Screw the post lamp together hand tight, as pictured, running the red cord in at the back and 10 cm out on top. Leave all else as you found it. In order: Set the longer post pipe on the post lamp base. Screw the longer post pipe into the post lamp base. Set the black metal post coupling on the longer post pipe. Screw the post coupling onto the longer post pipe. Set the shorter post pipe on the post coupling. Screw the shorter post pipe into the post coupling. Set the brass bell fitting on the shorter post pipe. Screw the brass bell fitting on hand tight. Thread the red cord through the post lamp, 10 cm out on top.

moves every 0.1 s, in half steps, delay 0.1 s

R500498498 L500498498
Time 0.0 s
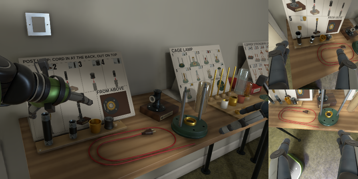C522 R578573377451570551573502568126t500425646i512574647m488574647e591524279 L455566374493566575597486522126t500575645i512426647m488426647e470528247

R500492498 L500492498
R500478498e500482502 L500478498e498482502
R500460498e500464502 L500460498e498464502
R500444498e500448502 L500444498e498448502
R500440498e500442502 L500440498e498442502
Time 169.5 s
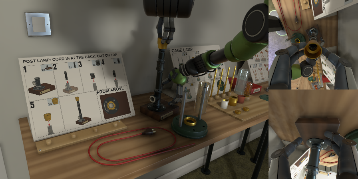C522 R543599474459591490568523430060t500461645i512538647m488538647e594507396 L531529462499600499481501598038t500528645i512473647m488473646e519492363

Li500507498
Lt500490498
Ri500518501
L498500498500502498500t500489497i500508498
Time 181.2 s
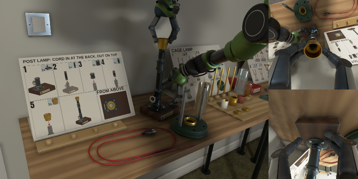C522 R543599474459591490568523430060t500461645i512538646m488538647e594507396 L531529462500600500404500473040t500529645i512472647m488472647e527464384

L500500500500540500500
L500500500500576500500t500484496
Ri500517501 L500500500500608500500t500486496i500511497m500512497
L500498498500624500500i500511498m500511498
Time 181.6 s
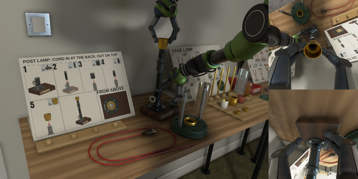C522 R543599474459591490568523430060t500461645i512538647m488538647e594507396 L531529462501600500400501496037t500528645i512473646m488473646e527469381

L500500498500632500500i500510498
L500500498502636502500t500487497
L500500498502638502500m500510498
L500500498502638502500t500488497i500509498
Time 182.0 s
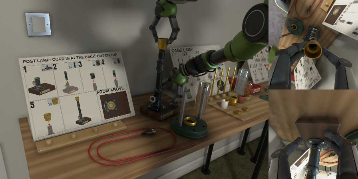C522 R543599474459591490568523430060t500461645i512538647m488538647e594507396 L532529462501600499421501562037t500528645i512473646m488473647e524484371

L500500500502638500500t500489497i500508498m500509498
L500500500504630499500m500508498
L498500500504596499500t500489498i500507498
L498500500504556499500
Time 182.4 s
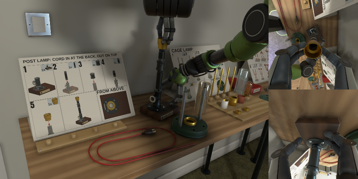C522 R543599474459591490568523430060t500461645i512538647m488538647e594507396 L532529462500600499481501598037t500528645i512474646m488473647e519492364

hold
Ri500516501
L500500500t500490497
Lm500508498
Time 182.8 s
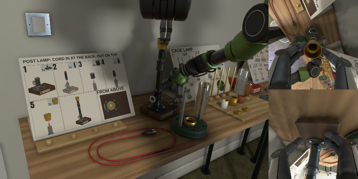C522 R543599474459591490568523430060t500461645i512538646m488538647e594507396 L532529462500600500498500600038t500528645i512473646m488473647e517494362

Lt500493499i500505499m500506499
L500500500500498500500t500498500i500502500m500502500
L500500500500488500500t500501500i500499500m500499500
L500500498500454500500t500502500i500498500m500498500
L500500498500416500500t500503500i500497500m500497500
Ri500517502 L500500498500388500500t500504500i500496500m500496500
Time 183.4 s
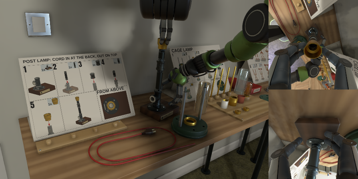C522 R543599474459591490568523430060t500461645i512538646m488538647e594507396 L532529462500600500491500600041t500530645i512472647m488471647e517494362

L500498500500374500500
L500498500500368502500
L498498502500366502500
L498498502500366502500i500499500
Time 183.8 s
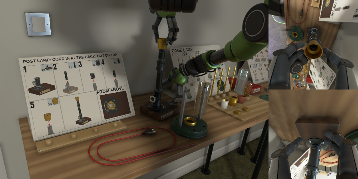C522 R543599474459591490568523430060t500461645i512538646m488538647e594507396 L532530462501600499434502575048t500533645i512468647m488468647e522489367

L498498502500366502500
L498498500500366502500
L498496498501372504500
L495496497499406504500
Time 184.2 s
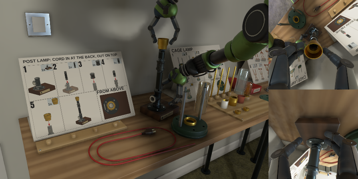C522 R543599474459591490568523430060t500461645i512538647m488538647e594507396 L532530462502600500401502513049t500534645i512468647m488467647e526476377

L495496497499444504500
hold
L498498498500492500500
Ri500517501
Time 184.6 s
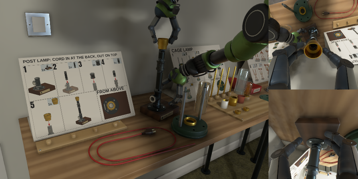C522 R543599474459591490568523430060t500461645i512538647m488538647e594507396 L531529462500600500404500473049t500534645i512468647m488467647e527463384

hold
Lt500496500i500504500m500504500
Lt500495500i500505500m500505500
L500500498500502500500i500505500m500505500
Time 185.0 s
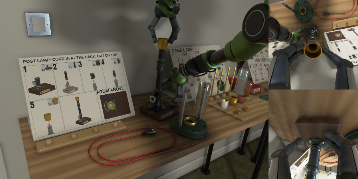C522 R543599474459591490568523430060t500461645i512538646m488538647e594507396 L531529462500600500404500472046t500532645i512469647m488469647e527463384

L500500498500504500500t500497500i500502500
Lt500488497i500509498m500509498
L500500498500504500500t500480494i500516496m500515496
L500500500500510500500
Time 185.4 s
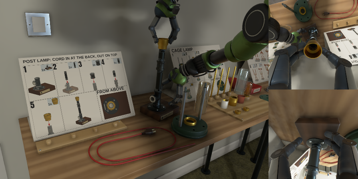C522 R543599474459591490568523430060t500461645i512538646m488538647e594507396 L531529462500600500404500473038t500528645i512472646m488473647e527463384

L500498500500540500500t500483495
L500498500500576500500t500486496i500512497m500511497
L500498498502608500500t500488497i500510498m500509498
L500498498502624500500t500490497i500509498m500508498
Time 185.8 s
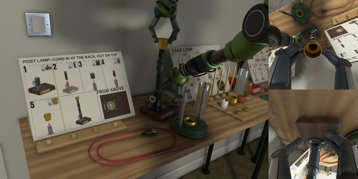C522 R543599474459591490568523430060t500461645i512538646m488538647e594507396 L531529462500600500400500496037t500528645i512473646m488474646e527469381

L500500498502632500500t500490498m500507498
L500500498500636502500t500491498i500508498
L500500498502636502500m500506498
Ri500516502 L500500498502636502500
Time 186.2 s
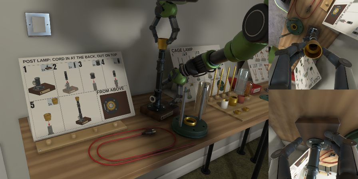C522 R543599474459591490568523430060t500461645i512539646m488538647e594507396 L532530462501600499422501562037t500528645i512473647m488474646e524484370

L498500500502636500500m500506499
L500498500502630500500
L498498500504596499500
L498498500504556499500
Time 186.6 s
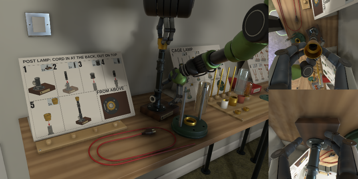C522 R543599474459591490568523430060t500461645i512538646m488538647e594507396 L532530462500600499481501598037t500528645i512473647m488474647e519492363

hold
hold
L500498500500504498500t500491498i500507498
hold
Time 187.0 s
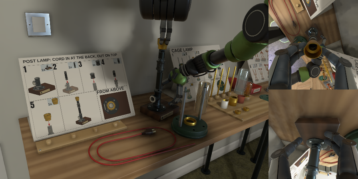C522 R543599474459591490568523430059t500461645i512538647m488538647e594507396 L532530462500600500498500600037t500528645i512473646m488474647e517494362

hold
L500500500500500500500
Lt500494499i500506499m500505499
L500498500500496500500t500498500i500502500m500502500
L500498498500486500500t500501500i500499500m500499500
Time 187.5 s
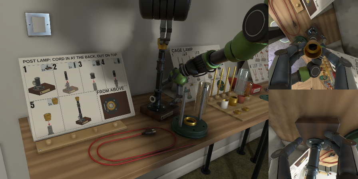C522 R543599474459591490568523430060t500461645i512538647m488538647e594507396 L532530462500600500498500600038t500528645i512472647m488473647e517494362

L500500498500452500500t500502500i500498500m500498500
Ri500517501 L500500498500416500500t500503500i500497500m500497500
L500500498498388500500t500504500i500496500m500496500
L498500500500374500500
